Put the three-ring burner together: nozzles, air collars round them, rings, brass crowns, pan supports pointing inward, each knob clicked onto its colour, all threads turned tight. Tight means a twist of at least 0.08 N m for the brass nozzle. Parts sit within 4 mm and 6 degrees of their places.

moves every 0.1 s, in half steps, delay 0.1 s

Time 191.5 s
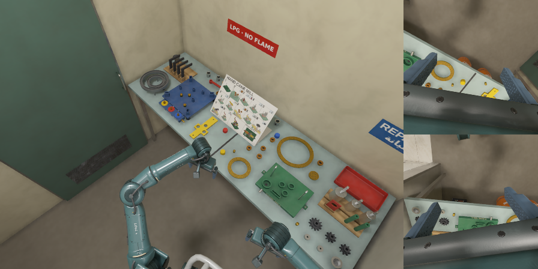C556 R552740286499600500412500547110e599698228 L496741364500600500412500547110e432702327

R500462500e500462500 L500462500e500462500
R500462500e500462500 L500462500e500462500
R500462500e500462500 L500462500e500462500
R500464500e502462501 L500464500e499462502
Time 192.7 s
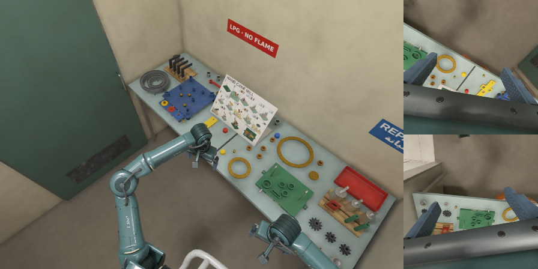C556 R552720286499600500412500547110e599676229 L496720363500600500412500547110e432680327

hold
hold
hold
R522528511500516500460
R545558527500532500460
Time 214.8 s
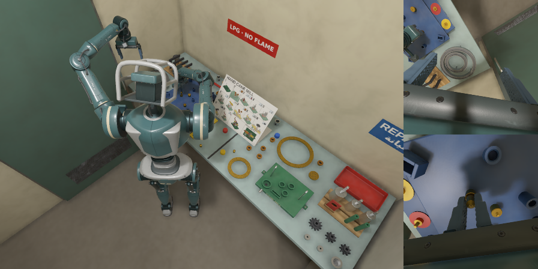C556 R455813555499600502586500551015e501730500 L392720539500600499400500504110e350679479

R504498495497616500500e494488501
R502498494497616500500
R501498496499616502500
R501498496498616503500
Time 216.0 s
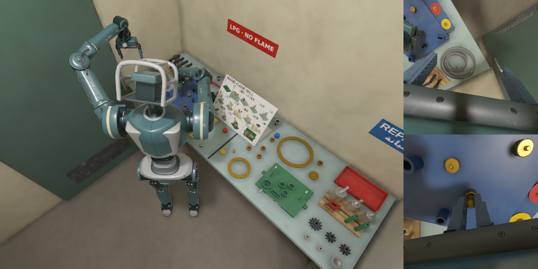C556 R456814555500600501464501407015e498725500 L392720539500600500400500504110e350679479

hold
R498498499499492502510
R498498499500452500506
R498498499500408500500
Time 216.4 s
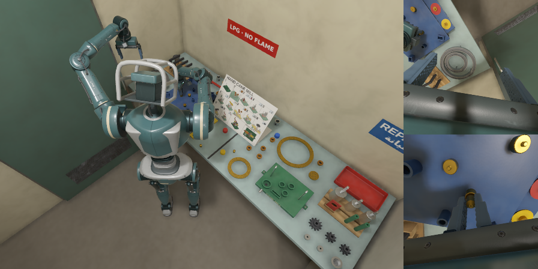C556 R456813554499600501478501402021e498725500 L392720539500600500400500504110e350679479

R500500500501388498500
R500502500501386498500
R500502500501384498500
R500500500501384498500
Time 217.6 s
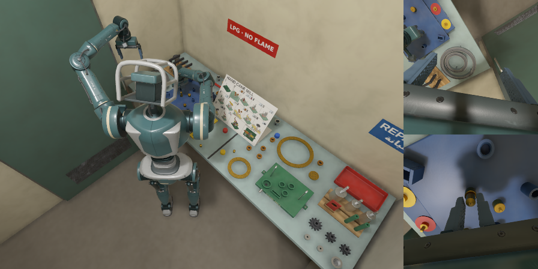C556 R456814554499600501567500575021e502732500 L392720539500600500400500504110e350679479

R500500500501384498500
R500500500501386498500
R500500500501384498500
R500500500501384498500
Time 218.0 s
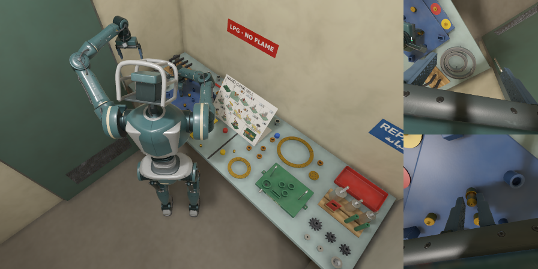C556 R456813554499600501484499599021e503733500 L392720539500600500400500504110e350679479

R500500500500386500500
R500500500500384500500
R500500500501384498500
R500502500501384498500
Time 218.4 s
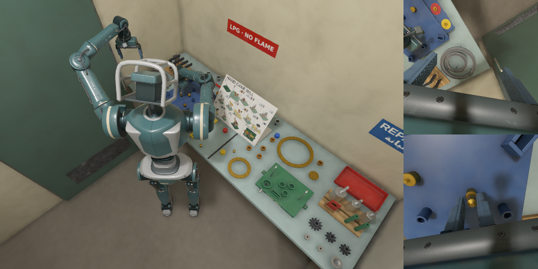C556 R456813554499600500414499551021e503734500 L392720539500600500400500504110e350679479

R500500500501384498500e500500500
R500500500501394498500
R500500500500434500500
R500500500500478500500
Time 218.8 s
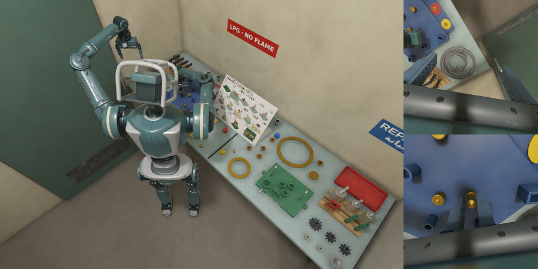C556 R456814554499600500402499480021e503735500 L392720539500600500400500504110e350680479

hold
R500500500500500500500
hold
hold
R500500500500550500490
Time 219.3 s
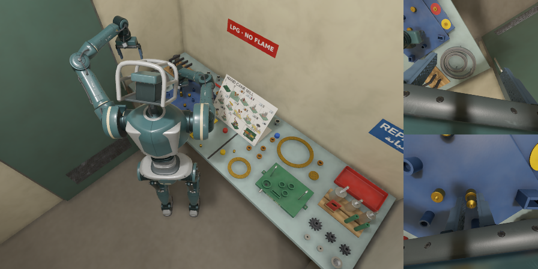C556 R456814554499600500402499479021e503735500 L392720539500600500400500504110e350680479

R500500500499598502500
R500500500499614502500
R502500501499616502500e496488502
R502500501499616502500
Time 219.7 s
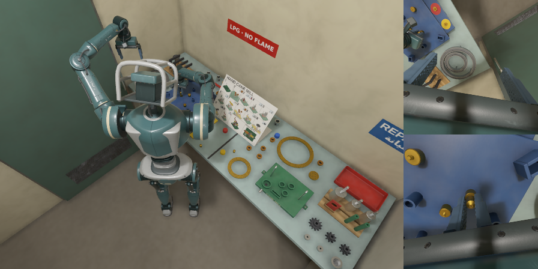C556 R455814554498600500417498556015e502734500 L391720539500600500400500504110e350679479

R503500500500616500495
R503500500500616500500
R503500500497616500500
R503500500497614500500
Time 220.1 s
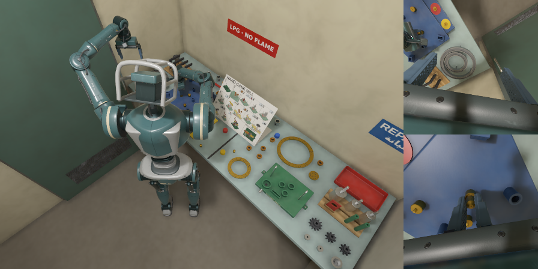C556 R455814555499600501491499600015e502733500 L391720539500600500400500504110e350679479

R504500498499616502500
R502500497499616502500
R502500497497616500500
R502500497497616500500
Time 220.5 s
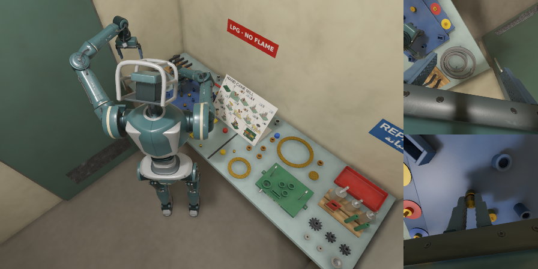C556 R455814555499600502572500570015e501732500 L392720539500600499400500504110e350679479

R501500496497616500500
R501500496497616500500
R501500496496614502500e493486500
R499500494498614503500
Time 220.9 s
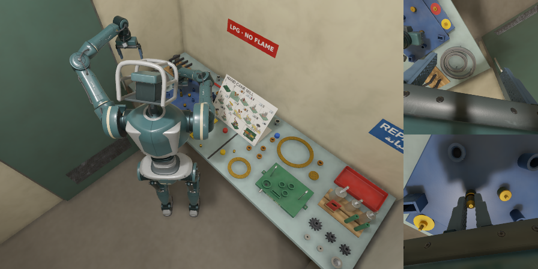C556 R456814555499600501599501489015e500730500 L392720539500600500400500504110e350679479

R499500494499616502500
R498500496496614502500
R498500496498614503500
R498500496499616502500
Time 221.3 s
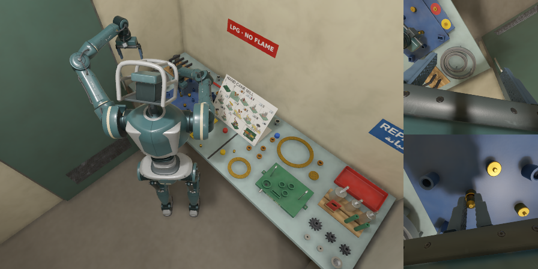C556 R456814555499600501555501416015e499728500 L392720539500600500400500504110e350679479

R498500496499616502500
R497500498498614503500
R497500498498608503500
R497500498499568502500
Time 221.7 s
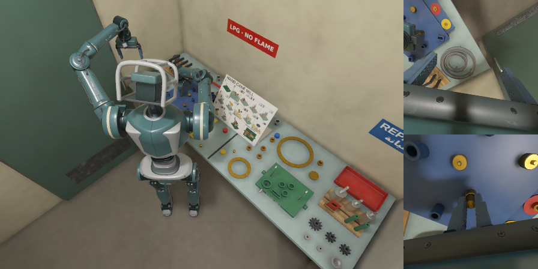C556 R456814555499600501472500404015e498727500 L392720539500600500400500504110e350679479

hold
hold
hold
R497500500500450500510
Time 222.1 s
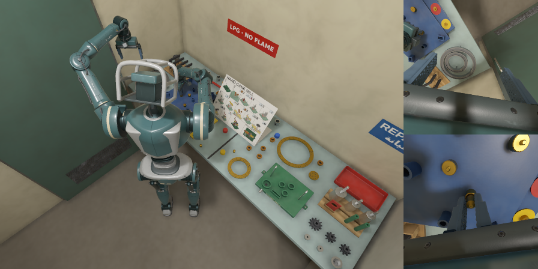C556 R456814555499600501462500407015e498727500 L392720539500600500400500504110e350679479

R497500500500402500506
R498502499500386500500
R500500500501384498500
R500500500501386498500
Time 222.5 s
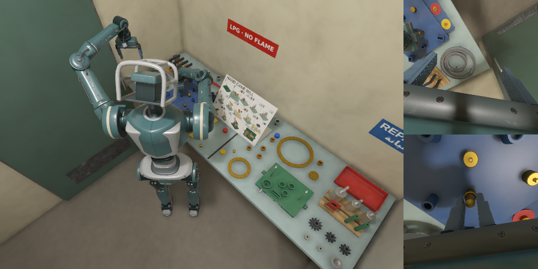C556 R456814554499600500541501409021e499729500 L392720539500600500400500504110e350679479

R500502500501384498500
R502500501501384498500
R500500500500386500500
R500500500500384500500
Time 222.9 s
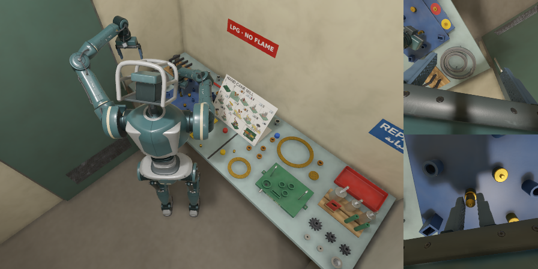C556 R456814554499600500597501474021e500731500 L392720539500600500400500504110e350679479

R500500500503386500500
R500500500503384500500
R500500500501384498500e500500500
R502500501501386498500
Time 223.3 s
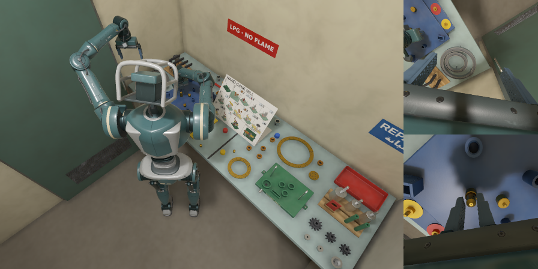C556 R456814554499600501581500558021e501732500 L392720539500600500400500504110e350679479

R500500500501386498500
R500500500501384498500
R500500500500384500500
R500500500500384500500
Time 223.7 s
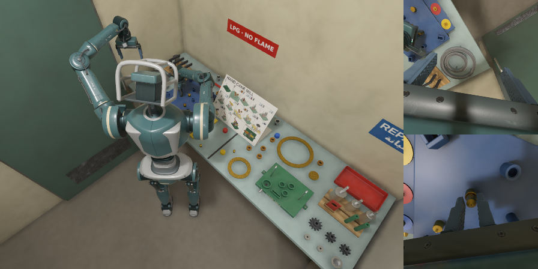C556 R456814555499600501506499600021e502733500 L392720539500600500400500504110e350679479

R500500500501386498500
R500500500501384498500
R498500499501384498500
R500500500501384498500
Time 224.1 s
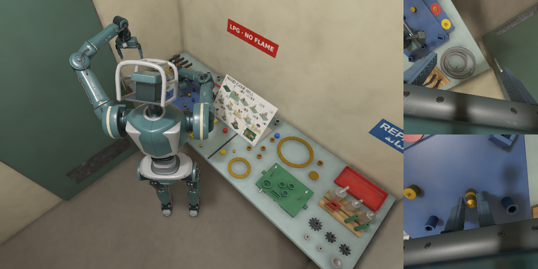C556 R456814555499600501427499568021e502734500 L392720539500600500400500504110e350679479

R501502498501386498500
R500502500501386498500
R500500500501394498500
R500498500500434500500
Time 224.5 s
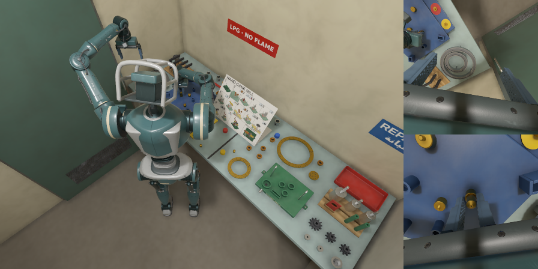C556 R456814554499600501401499489021e503735500 L392720539500600500400500504110e350679479

hold
hold
R500500500500500500500
hold
R500500500500508500489
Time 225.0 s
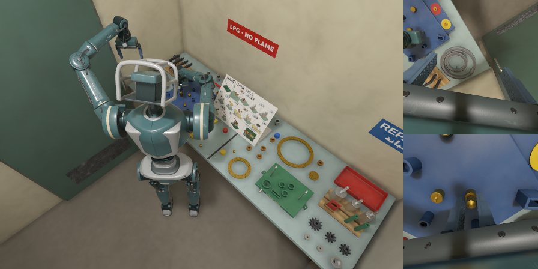C556 R456814554499600501402499479021e503735500 L392720539500600500400500504110e350679479

R500500500500550500500
R500500500499594502500e499490502
R500500500499612502500
R500500500499614502500
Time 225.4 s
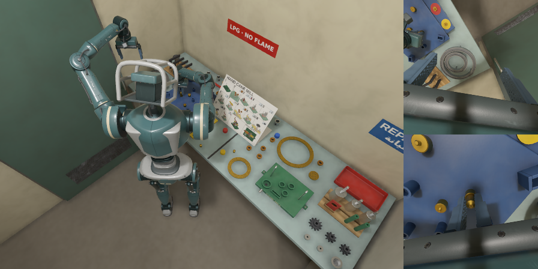C556 R455814554499600501407498537015e502734500 L391720539500600500400500504110e350680479

R500500500499616502500
R500500500499614502500
R502500501499616502500
R503500500499616502500
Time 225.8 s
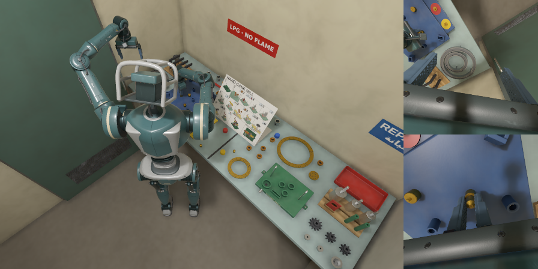C556 R455814555499600501470499595015e502734500 L392720539500600500400500504110e350680479

R503500500499616502500
R501500498499614502500
R501500498497616500500e492490501
R502502497497614500500
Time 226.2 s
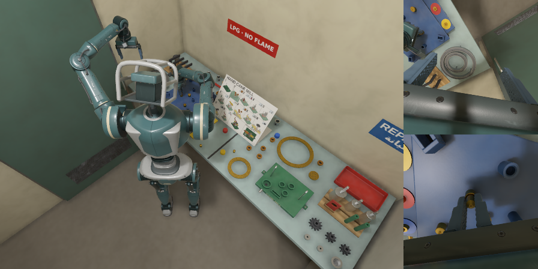C556 R455814555499600501555500584015e501732500 L392720539500600500400500504110e350679479

R502500497497616500500
R502500497497616500500
R501500496499614502500
R501500496499614502500
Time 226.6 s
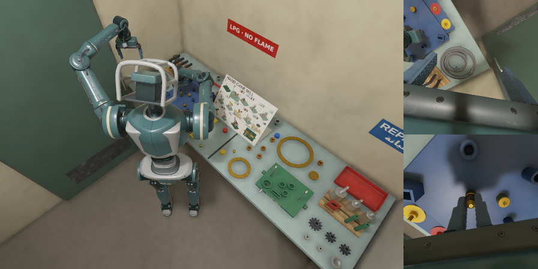C556 R456814555499600502599501511015e501731500 L392720539500600499400500504110e350679479

R501500496496616502500
R500500497496614502500
R500500497499614502500
R500500497499616502500e494488501
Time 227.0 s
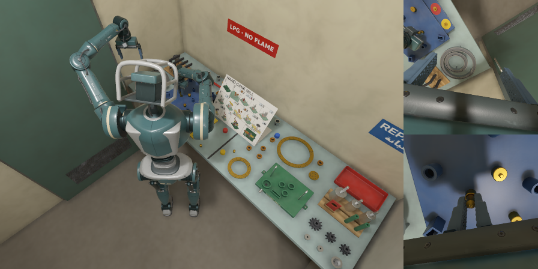C556 R456814555499600501571501430015e500730500 L392720539500600500400500504110e350679479

R498500496499614502500
R498500496499614502500
R497500498498616503500
R497500498498608503500
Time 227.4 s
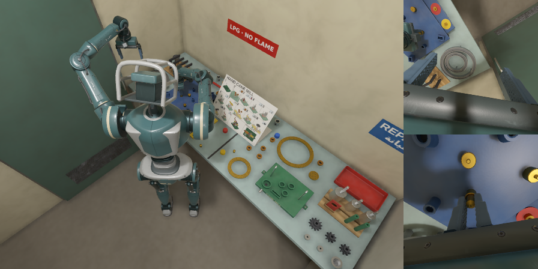C556 R456814555499600501491501400015e499728500 L392720539500600500400500504110e350679479

R498500499499566502500
hold
hold
hold
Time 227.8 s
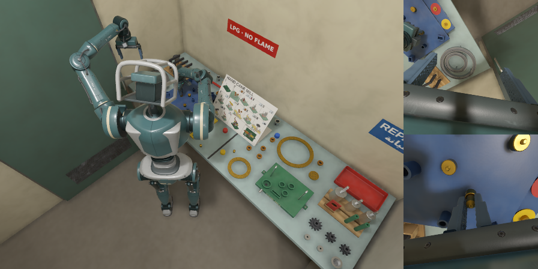C556 R456814555499600501463500407015e498727500 L392720539500600500400500504110e350679479

R498500499500452500510
R498500499500402500506
R500500500501386498500
R502502501501384498500
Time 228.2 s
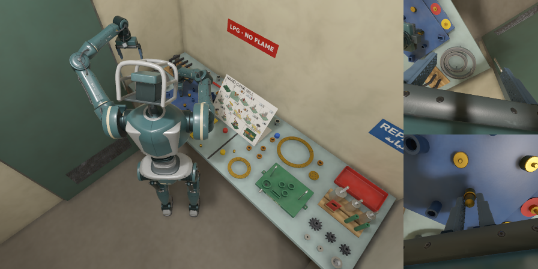C556 R456814555499600501520501402021e499729500 L392720539500600500400500504110e350679479

R502502501501384498500
R502500501501386498500
R500500500501386498500
R500500500501384498500
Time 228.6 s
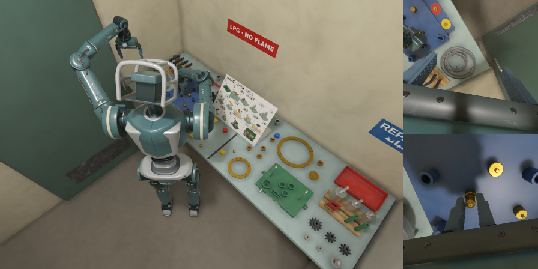C556 R456814555499600501589501454021e500731500 L392720539500600500400500504110e350679479

R500500500500384500500
R500500500500386500500e504500498
R500500500501386498500
R499498502503386500500
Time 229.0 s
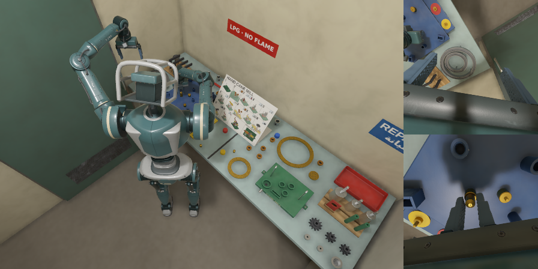C556 R456814555499600501592500539021e501731500 L392720539500600500400500504110e350680479

R500500500501386498500
R500500500501386498500
R500500500500384500500
R500500500501384498500
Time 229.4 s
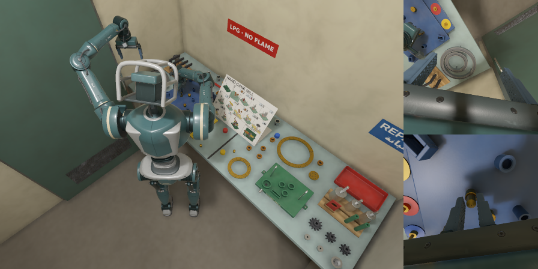C556 R456814555499600501528500596021e502733500 L392720539500600500400500504110e350680479

R500502500501384498500
R500502500501384498500
R500500500501386498500
R500500500500386500500
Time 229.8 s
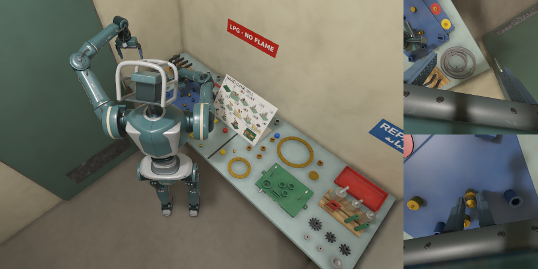C556 R456814555499600501444499583021e502734500 L392720539500600500400500504110e350680479

R500500500500384500500
R501500498501386498500
R500500500501386498500e497496500
R500500500501392498500
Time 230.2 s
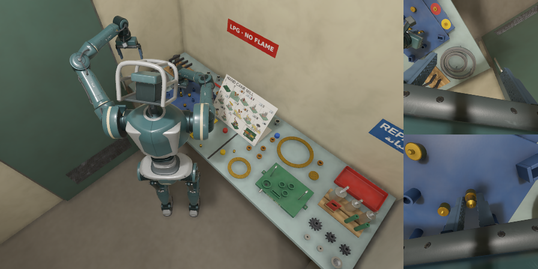C556 R456814555499600500400499509021e502735500 L392720539500600500400500504110e350680479

R498500499501434498500
R500500500500478500500
R500500500
hold
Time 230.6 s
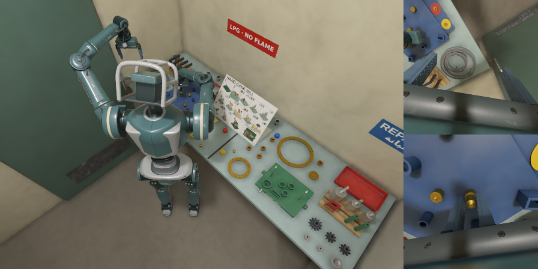C556 R456814555499600501402499479021e502735500 L392720539500600500400500504110e350680479

R500500500500510500489
R500500500500550500500
R500500500499592502500
R500500500499610502500
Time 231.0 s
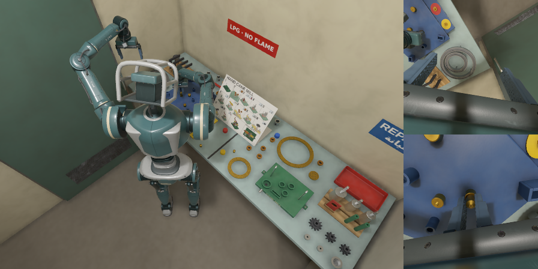C556 R456814555499600501401499516015e502735500 L392720539500600500400500504110e350680479

R502500501499614502500
R503500500499616502500
R503500500499616502500
R503500500499616502500
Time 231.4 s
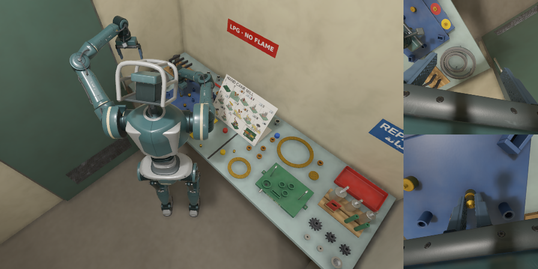C556 R455814555498600501449499586015e502734500 L391720539500600500400500504110e350680479

R503500500499616502500
R502500497497618500500e497490500
R502500497497616500500
R502500497497614500500
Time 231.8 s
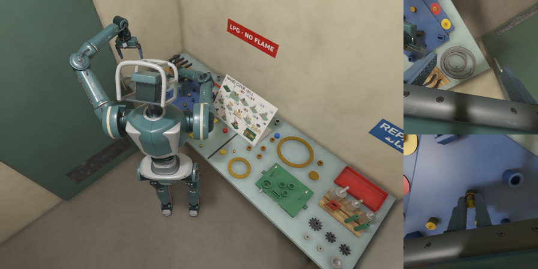C556 R455814555498600501536500593015e502733500 L392720539500600500400500504110e350680479

R502500497497614500500
R501500496497614500500
R501500496497616500500
R501500496497616500500
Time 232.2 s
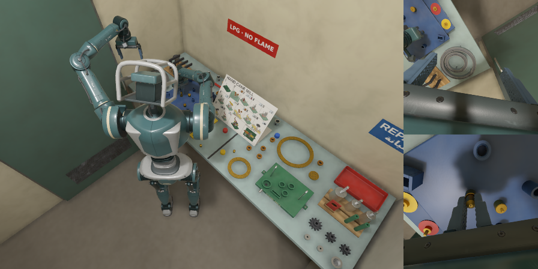C556 R456814555499600501594501533015e501732500 L392720539500600499400500504110e350680479

R501500496499616502500
R499500494499616502500e497488500
R498500496498614503500
R498500496496614502500
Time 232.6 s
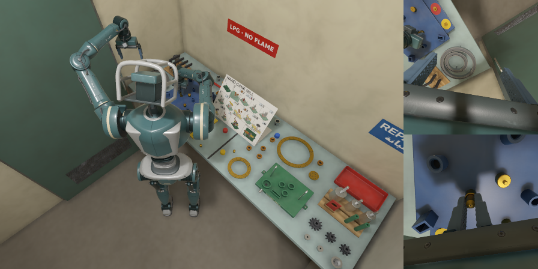C556 R456814555499600502585501447015e500730500 L392720539500600500400500504110e350680479

R498500496498614503500
R498500496499614502500
R498500496499616502500
R497500498498616503500e489488502
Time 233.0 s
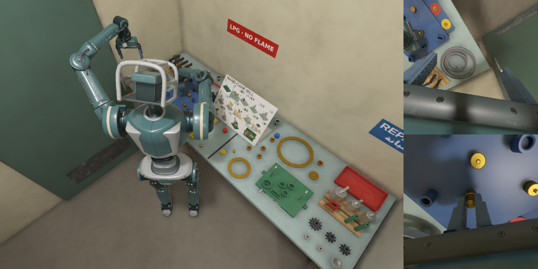C556 R456814555500600501513501401015e499729500 L392720539500600500400500504110e350680479

R497500498498606503500
R497500498499566502500
hold
hold
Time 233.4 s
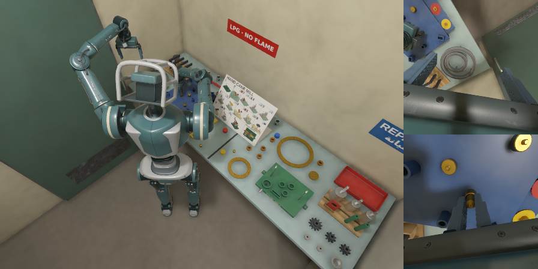C556 R456814555499600501462501407015e498727500 L392720539500600500400500504110e350679479

hold
R498500499500450500510
R498500499500402500506
R500500500501386498500
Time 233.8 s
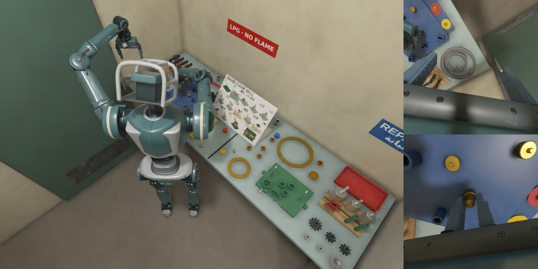C556 R456814554499600501498501400025e498728500 L391720539500600500400500504110e350679479

R500500500501386498500
R501500498501386498500
R503500500501384498500
R502500501501384498500
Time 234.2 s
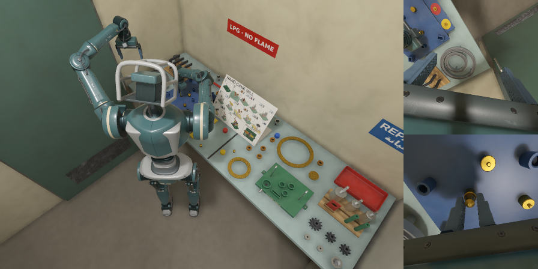C556 R456814554499600501576501435021e500730500 L392720539500600500400500504110e350679479

R499500502501384498500
R500500500501386498500
R500500500501386498500
R500500500500384500500
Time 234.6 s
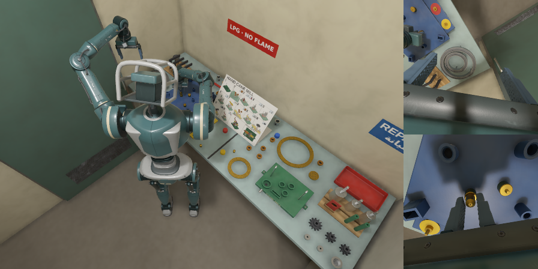C556 R456814554499600501598501518021e501731500 L392720539500600500400500504110e350679479

R500500500500384500500
R500500500501386498500
R500500500501386498500
R500500500501386498500
